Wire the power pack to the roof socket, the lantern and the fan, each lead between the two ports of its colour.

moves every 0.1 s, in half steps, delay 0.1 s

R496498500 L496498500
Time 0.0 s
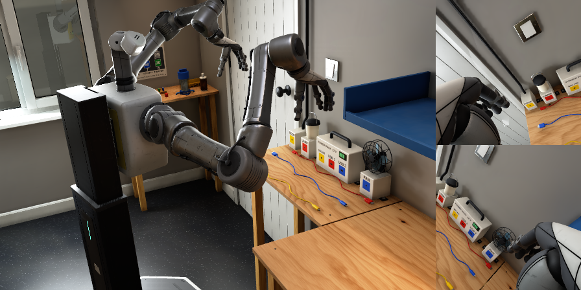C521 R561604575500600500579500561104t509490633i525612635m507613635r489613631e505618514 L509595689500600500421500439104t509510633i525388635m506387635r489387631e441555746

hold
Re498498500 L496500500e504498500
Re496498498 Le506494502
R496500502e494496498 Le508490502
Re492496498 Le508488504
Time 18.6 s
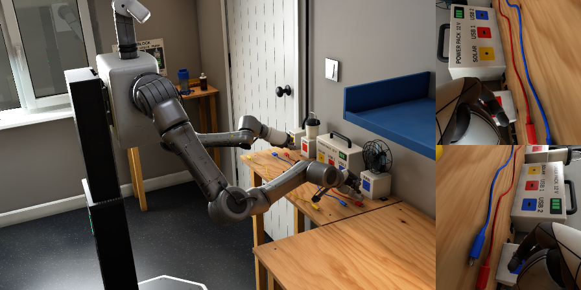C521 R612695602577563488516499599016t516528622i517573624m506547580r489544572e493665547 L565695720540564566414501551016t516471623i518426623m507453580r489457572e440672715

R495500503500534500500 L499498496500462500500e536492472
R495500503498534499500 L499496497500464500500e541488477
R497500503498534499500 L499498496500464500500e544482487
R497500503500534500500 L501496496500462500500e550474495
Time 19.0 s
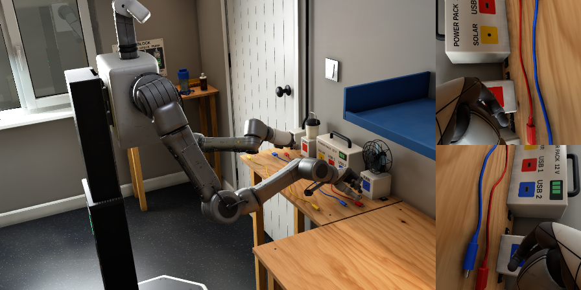C521 R612695602572563471539498592016t516528622i517573624m506547580r489544572e487673564 L564695719520564574403501526016t516471623i518426623m507453580r489457572e448669710

R495500503499534502500e491512577 L501498498500462500500e552472493
R494500505499534502500e500504561 L498496499500462500500e551474485
R496500505500534500500e505500550 L499496497500462500500
R497500503498532499500e508496540 L499496496498464499500
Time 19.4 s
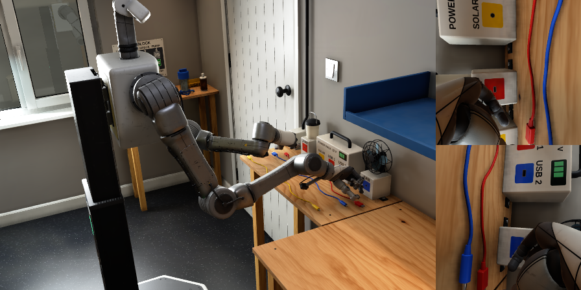C521 R611694602562564455560498580016t516528622i517573624m506547580r489544572e486674577 L564695719499564577400501497016t516471623i518426623m507453580r489457572e458664706

R495498503498528499500e512494527 L499496497498470499500
R497494503500522500500e517494514 L499494497500476500500
R497496503500516500500e515494505 L498496499500482500500
R496496501500510500500 L498496499500488500500
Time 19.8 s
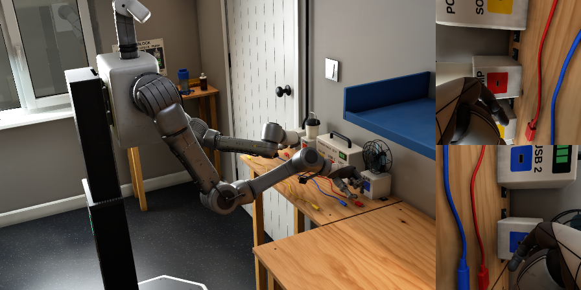C521 R611694602553564444574498567016t516528622i517573624m506547580r489544572e488673580 L563694718483564575403502476016t516471623i518426623m507453580r489457572e464661700

R496496501500506500500 L496496499500494500500
Re509496499
L497498501
hold
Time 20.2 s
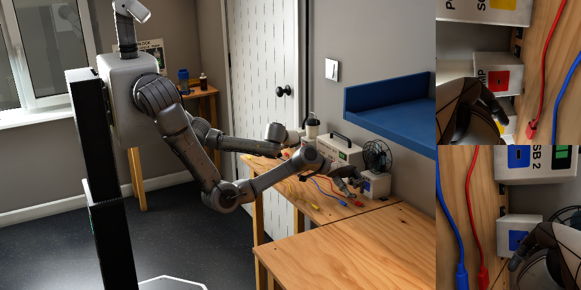C521 R610694602550564442577498564016t516528622i517573624m506547580r489544572e489673580 L563694718480564574404502472016t516471623i518426623m507453580r489457572e465660699

hold
hold
R500508500500496500500t500499500e509496484 L501510504500504500500t500498500i500501500r500500499
R501522498500494500500t500502500i500497499m500500499r500500499e512494468 L505522506500508500500t500495499i500504499m500500499r500500498
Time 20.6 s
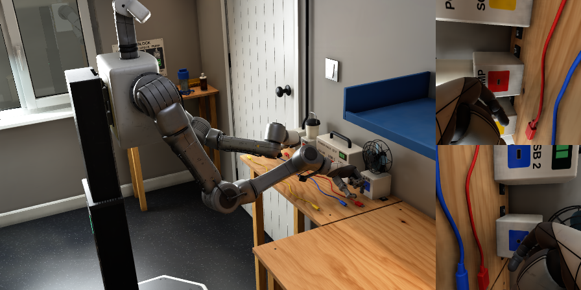C521 R611695602551564443576498565016t516528622i517573624m506547580r489544572e489673579 L563695718481564574404501473015t516471623i518426623m507453580r489457572e465660699

R499528496t500500501i500499500m501500500r500500499e508496475 L505528506500508500500t500499499i500501500m501500500r500500499
R499528497500496500500t500501500i500499500e503498490 L503528505501506498500t500501500i500501501m500500501
R498522499t500504499i501495499m500500499r500500499 L501522504m500500501r500500501
R497516501t500501500i500499500m499500500r500500501 L497518503
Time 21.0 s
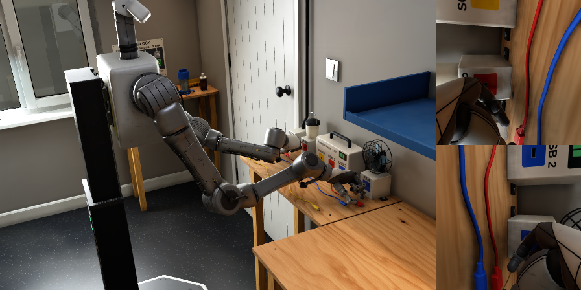C521 R611701601552564444574498567013t516529622i518571623m507547580r489544570e489673575 L565701719484564575403502478013t516470622i518428624m507453580r489457571e465661700

R497512501 L497512501
R497510501m500500501 L497510501i500500499
hold
Ri500501500 L498504499
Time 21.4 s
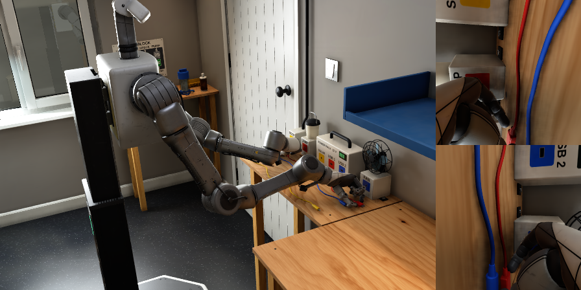C521 R611703602553564444574498567013t516530622i518571623m507547580r489544572e489673575 L565703720484564575403502478013t516470622i518428623m507453580r489457571e465661699

hold
Ri500501501
Rt500501500i500499500 Lt500498500i500501500
R498504499t500504500i500496500 Lt501495500i501504500
hold
Rt501505500i501495500 Li501505500
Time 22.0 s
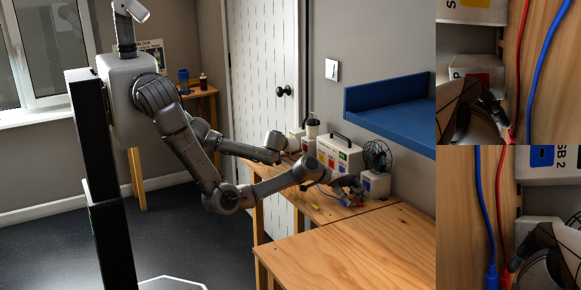C521 R611703602553564444574498567012t516531622i518570624m507547580r489544572e489673575 L565703719484564575403502478011t516469622i518430624m507453580r489457571e465661699

Rt501505500i501495500 Lt501495500i500505500
Ri501495500 Lt501495500i500505500
R498504499t501505500i501495500 Lt501495500i501505500
Rt501505500i501494500 Lt501494500i501506500
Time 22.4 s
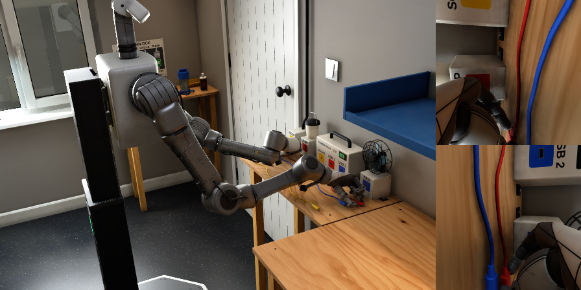C521 R611703602553564444574497567006t517535622i518567624m507547580r489544572e489673575 L565703719484564575403502478006t517466623i518433624m507453580r489457571e465661699

Rt500501500i500498499 Lt501494500
Rt500503498i501495497m500500499r500500499 Lt501494500i501507499
Rt500506497i501492496m500500496r500500497 L495506503t500498499i500503498
Rt501508497i502491496 Lt500495498i501506497m500500499r500500499
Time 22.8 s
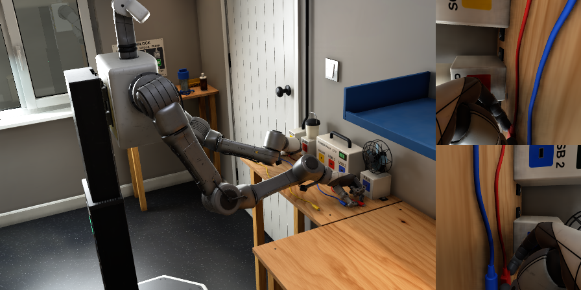C521 R611703602553564444574498567004t517536622i518566623m507547579r489544570e489673575 L565702719485564575403503478002t517462623i518435625m507453580r489457571e465661699

Rt500508498m500500496r500500497 Lt501492497i502509496m500500496r500500497
Rt500508498m500500497r500500497 Lt501490497i502510496
Rt500508498m500500497r500500497 Lt501490497m500500496r500500497
R496498499t500508498m500500497r500500497 L497498501t501491497m500500497r500500497
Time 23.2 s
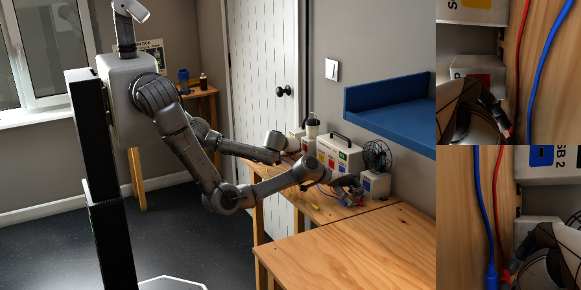C521 R611703602553564444574498567004t517536622i519565623m507547574r489544566e489673575 L565703719484564575403503478001t518462622i519436624m507453576r489457568e465661699

R496490499 L497492501t501491497m500500497r500500497
R498484499t501508497m500500497r500501497 L497484501t501491497m500500497r500500497
R497478501t500505498i500495499m500500497r500501497 L494478500t501494498i501506497m500500497r500499497
R493472502t500503499i500498500m500501498 L488468498t500496499i500504499m500500497r500499497
